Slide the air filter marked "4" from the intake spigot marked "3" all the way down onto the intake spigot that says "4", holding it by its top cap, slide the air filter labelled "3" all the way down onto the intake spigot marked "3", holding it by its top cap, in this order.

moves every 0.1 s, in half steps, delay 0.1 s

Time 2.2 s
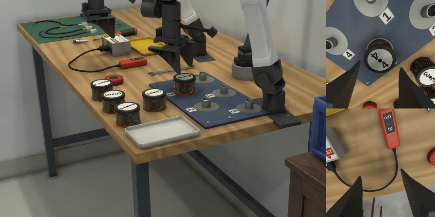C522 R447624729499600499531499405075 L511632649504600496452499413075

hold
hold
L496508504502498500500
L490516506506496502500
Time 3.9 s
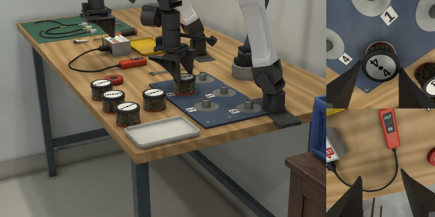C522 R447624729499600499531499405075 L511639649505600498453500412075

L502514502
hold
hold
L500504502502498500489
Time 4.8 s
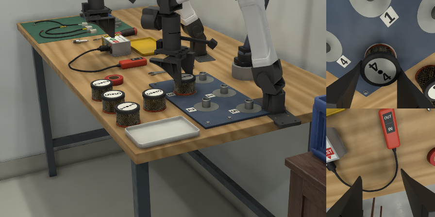C522 R447624729499600499531499405075 L512641649505600498453500412069

L498502502500498500504
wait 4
L504488500500498498500
L510474498500498496500
L510456498
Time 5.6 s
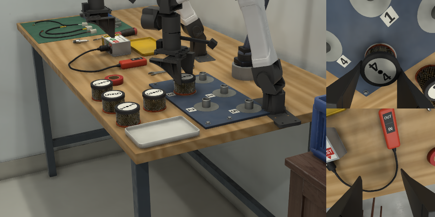C522 R447624729499600499531499405075 L511640649505600497452500412069

L512444502
L519438521
L530442545500496498500
L547456572498492498500
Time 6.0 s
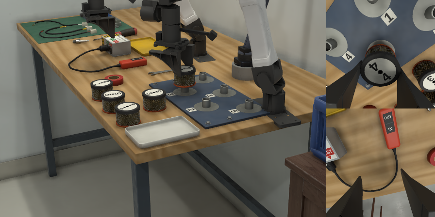C522 R447624729499600499531499405075 L512633650505600498452500412069

L561472590
L568484600496486498500
L564494602496482500500
L552504596500482502500
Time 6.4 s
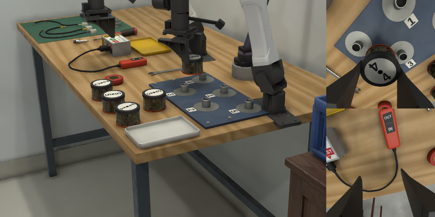C522 R447624729499600499531499405075 L519629664504600497451500413069

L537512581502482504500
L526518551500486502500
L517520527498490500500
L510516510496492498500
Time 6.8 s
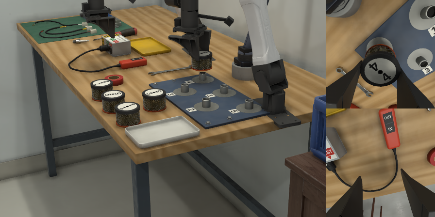C522 R447624729499600499531499405075 L526630675503600497455499411069

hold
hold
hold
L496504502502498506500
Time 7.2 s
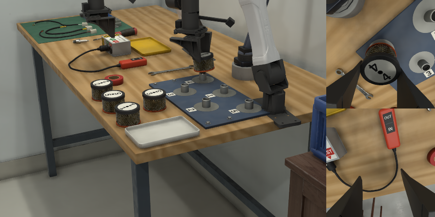C522 R447624729499600499531499405075 L527631675504600496457498410069

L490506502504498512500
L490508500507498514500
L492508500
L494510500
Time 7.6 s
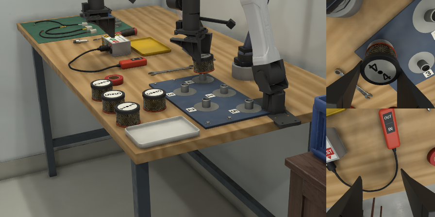C522 R447624729499600499531499405075 L527632675501600497457498410069

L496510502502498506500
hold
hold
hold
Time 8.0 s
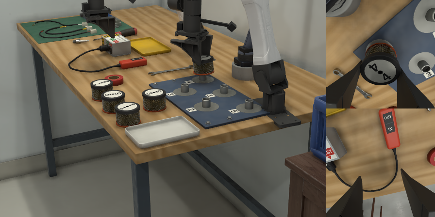C522 R447624729499600499531499405075 L526634674499600498457498410069

L498500502500498502500
hold
L494500504504500508500
L490502508507500514500
L492500506509500516500
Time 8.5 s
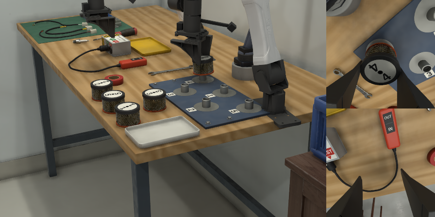C522 R447624729499600499531499405075 L526634674499600499457498410069

L494500506
L494500504
hold
hold
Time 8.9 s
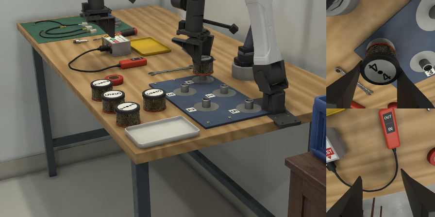C522 R447624729499600499531499405075 L526634675494600502456499410069

L494500504
L492500506
L492502506
L494508506
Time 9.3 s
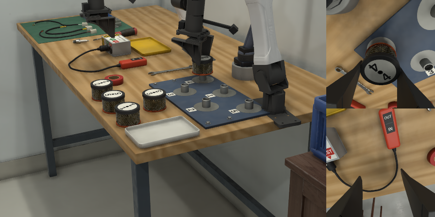C522 R447624729499600499531499405075 L526634675493600502456499410069

L496512504
L498514502502498504500
L498516500
L498520500
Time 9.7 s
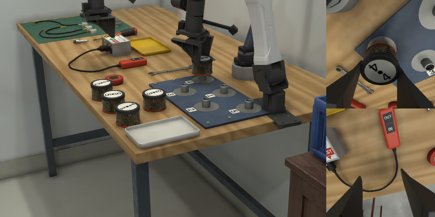C522 R447624729499600499531499405075 L526635675492600503456499410069

R500500500 L500500500500500500500
L498498500
hold
hold
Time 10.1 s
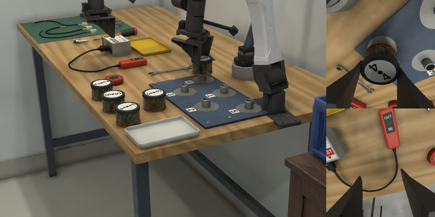C522 R447624729499600499531499405075 L526635675492600504456500410069

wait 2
L504496494498498500500
L506492492
L504488494500498502500
L500484496
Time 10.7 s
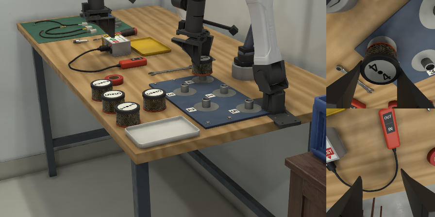C522 R447624729499600499531499405075 L526634675492600504456500410069

L498488498500498504500
L498490500500498502500
hold
hold
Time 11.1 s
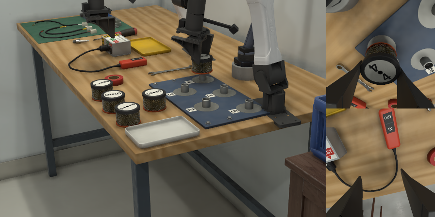C522 R447624729499600499531499405075 L526633675491599504456500410069

L500496498500498502500
L500500498502498502500
L500504498502498504500
L500510500
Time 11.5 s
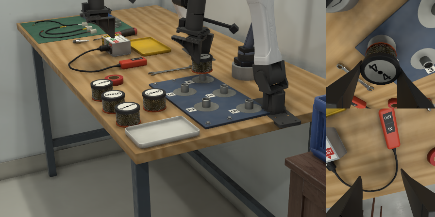C522 R447624729499600499531499405075 L526633675491599504456500410069

L498512502
L496514504
L494514504
L494514506
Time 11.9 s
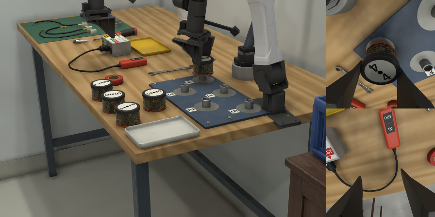C522 R447624729499600499531499405075 L526635674491599504456500410069

L494516504
L494516504500498502500
L494518504
L494518504
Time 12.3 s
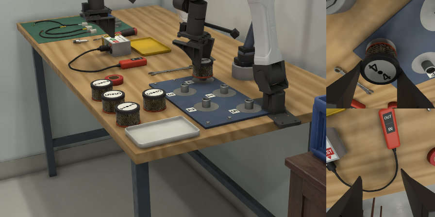C522 R447624729499600499531499405075 L526637675490599505456500410069

L494518504
L494518502
L496518502
L496516500
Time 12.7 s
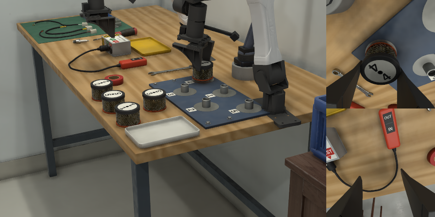C522 R447624729499600499531499405075 L526639675490599504456500410069

hold
hold
hold
hold
L500502498498498500510
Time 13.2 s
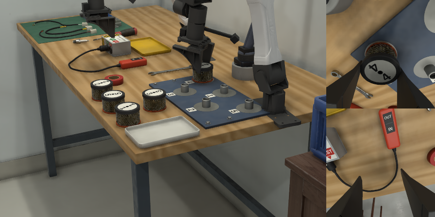C522 R447624729499600499531499405075 L526641675490599505456500410069

L504500494
L506486490
L505470486498498498500
L499450480500496496500
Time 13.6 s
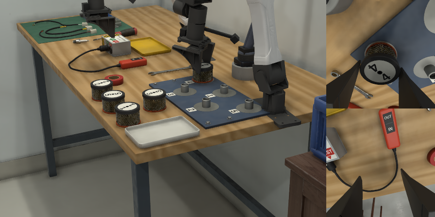C522 R447624729499600499531499405075 L526641674490599505456500410075

L487438472502492494500
L468446443502484490500
L451462414500478488500
L440480390495474484500
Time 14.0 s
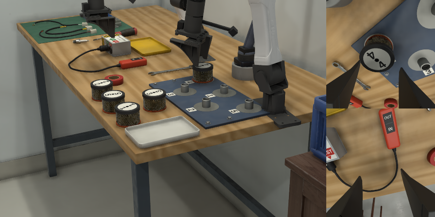C522 R447624729499600499531499405075 L523633672490599506461502408075

L436492380495472482500
L433496378495474482500
L435498378495474482500
L434498380497478482500
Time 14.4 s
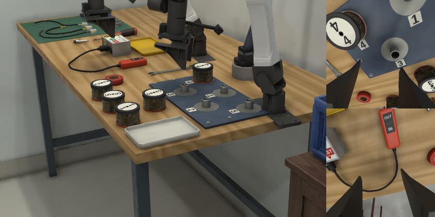C522 R447624729499600499531499405075 L511631655495600503479502402075

L432498380497480484500
L426502381495482486500
L426508387496486490500
L428520403496490496500
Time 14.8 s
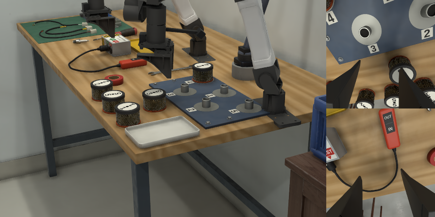C522 R447624729499600499531499405075 L499631637501600501495501400075

L439530420498494498500
L466534447498498496500
L489532468498502494500
hold
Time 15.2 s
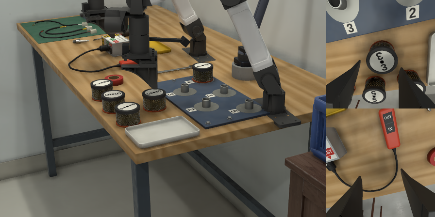C522 R447624729499600499531499405075 L489635624503600500502500400075

hold
hold
L500506496
hold
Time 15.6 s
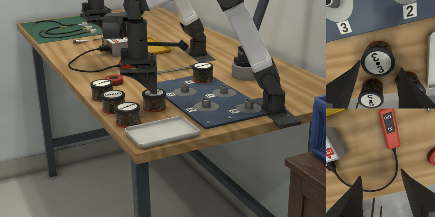C522 R447624729499600499531499405075 L489637623505600499502499400075

hold
L494508502500504502500
L492512506
L494514506500506502500
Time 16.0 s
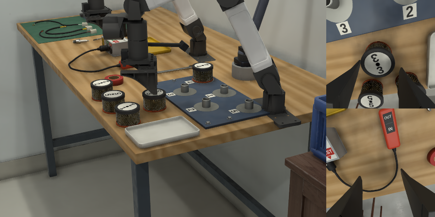C522 R447624729499600499531499405075 L489637623505600499502499400075

L498514506500504500500
hold
hold
L498506500
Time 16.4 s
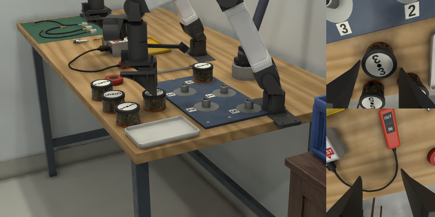C522 R447624729499600499531499405075 L489638624505600500500499400075

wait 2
L498506500
L496510502500504502500
L494514502
L492516502
L492520500
